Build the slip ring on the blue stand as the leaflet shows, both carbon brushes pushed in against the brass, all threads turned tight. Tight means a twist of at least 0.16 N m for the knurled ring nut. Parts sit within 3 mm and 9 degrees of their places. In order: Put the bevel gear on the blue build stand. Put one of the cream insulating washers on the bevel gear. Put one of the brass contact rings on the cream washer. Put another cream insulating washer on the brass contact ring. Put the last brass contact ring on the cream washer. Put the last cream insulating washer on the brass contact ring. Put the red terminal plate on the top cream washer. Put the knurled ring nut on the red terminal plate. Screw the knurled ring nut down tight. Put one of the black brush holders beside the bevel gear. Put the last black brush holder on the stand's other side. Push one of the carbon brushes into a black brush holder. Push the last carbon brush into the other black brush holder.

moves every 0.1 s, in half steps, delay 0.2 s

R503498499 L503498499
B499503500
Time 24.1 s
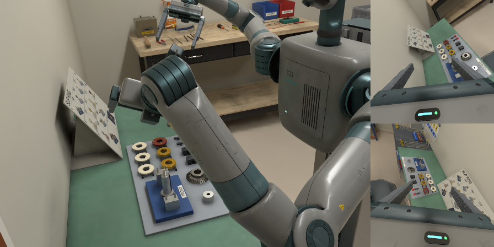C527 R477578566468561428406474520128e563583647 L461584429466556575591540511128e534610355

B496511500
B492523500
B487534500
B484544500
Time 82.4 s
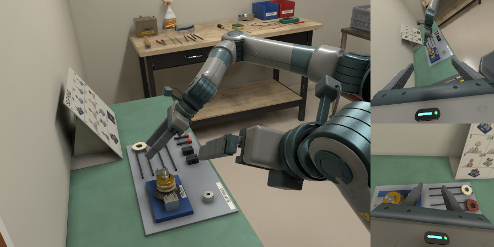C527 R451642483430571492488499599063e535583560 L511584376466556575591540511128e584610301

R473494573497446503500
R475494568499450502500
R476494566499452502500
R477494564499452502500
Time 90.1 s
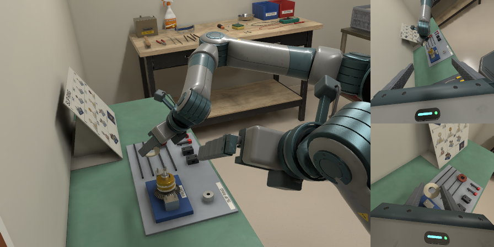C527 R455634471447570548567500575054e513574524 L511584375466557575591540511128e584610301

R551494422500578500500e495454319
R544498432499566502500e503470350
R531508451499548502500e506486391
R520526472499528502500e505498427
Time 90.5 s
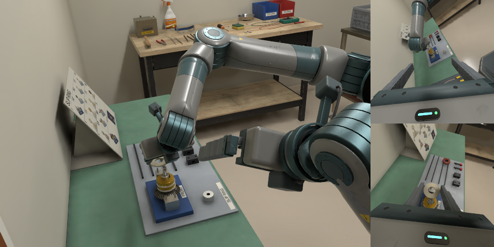C527 R464634457475569568593499536054e508564492 L511584375466556575591540511128e584610301

R510534487
R506534496
R502522501
R502512501498500499500
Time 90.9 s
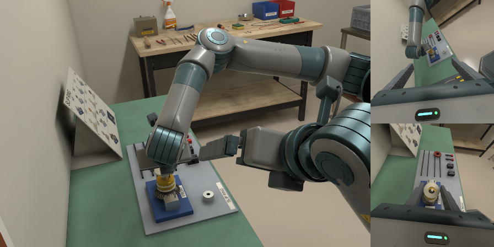C527 R467638452486568571598500520054e509562478 L511584375466556575591540511128e584610301

hold
R502500501
hold
hold
hold
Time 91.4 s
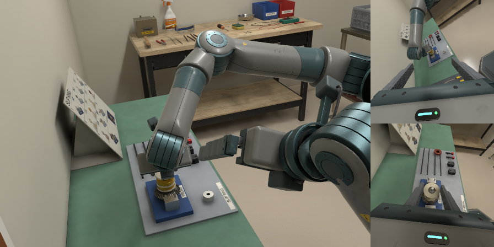C527 R467640452486569571598499520054e509563478 L511584375466556575591540511128e584610301

hold
R501498503
hold
hold
R503498503
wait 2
R502498501
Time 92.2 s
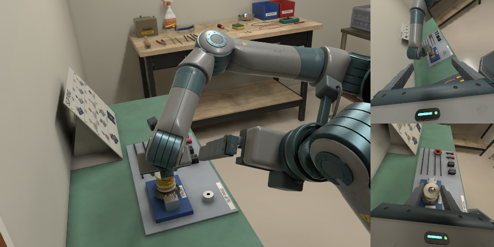C527 R467640453486569571598499520054e509563478 L511584375466556575591540511128e584610301

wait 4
R504500502502500501500
R503500503504500502500
R505502504505498502500
R503506503
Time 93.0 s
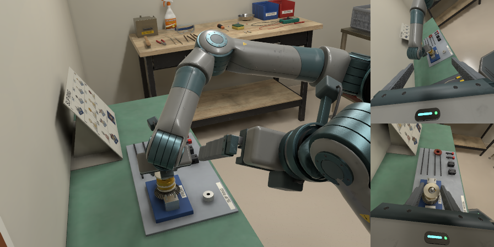C527 R467640453486569571598500520054e509564478 L511584375466556575591540511128e584610301

R504508502
R504510502
R502510501
R502510501
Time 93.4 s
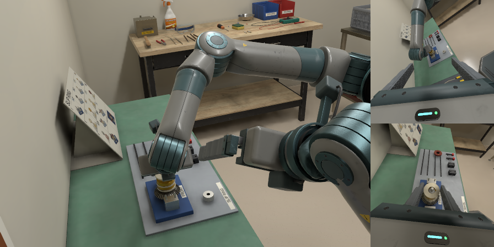C527 R467641453485567573598500521054e508564477 L511584375466556575591540511128e584610301

R502510501
R502510501
R502508501
hold
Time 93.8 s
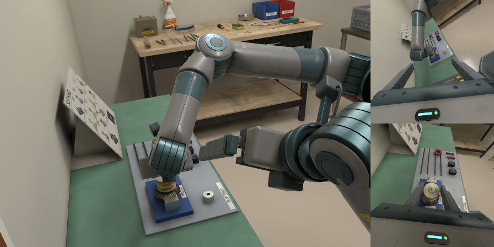C527 R467644453485567573598500521054e508566477 L511584375466556575591540511128e584610301

R502502501
hold
hold
R502500501500500500510
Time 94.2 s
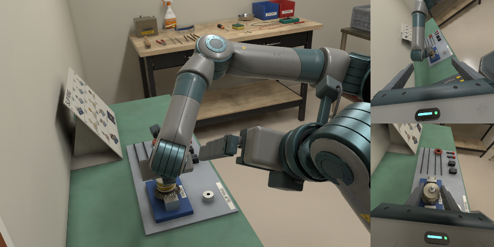C527 R467644453485567573598500521054e508566477 L511584375466556575591540511128e584610301

R502500501500500500507
hold
hold
hold
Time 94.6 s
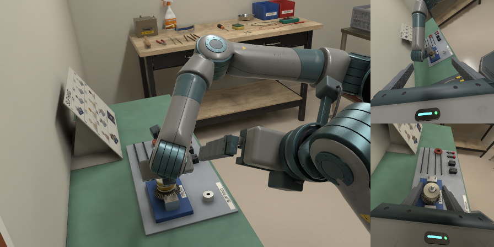C527 R467645453485567573598500521061e508566476 L511584375466556575591540511128e584610301

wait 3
Re495522502
Re491536509
Re489548515
Re489554515
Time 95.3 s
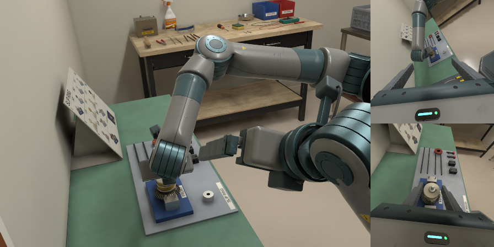C527 R467645453485567573598500521061e508567477 L511584375466556575591540511128e584610301

hold
hold
hold
hold
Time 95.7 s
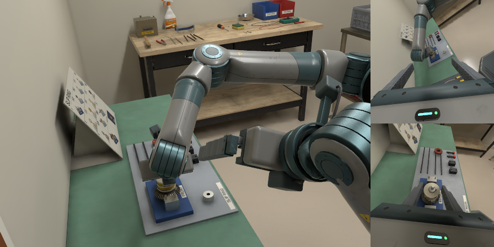C527 R467645453485567573598500520061e506574480 L511584375466556575591540511128e584610301

R503496503
R501484512500494500500e503482508
R496472527500484500500e508452526
R488470556500462500500e515422564
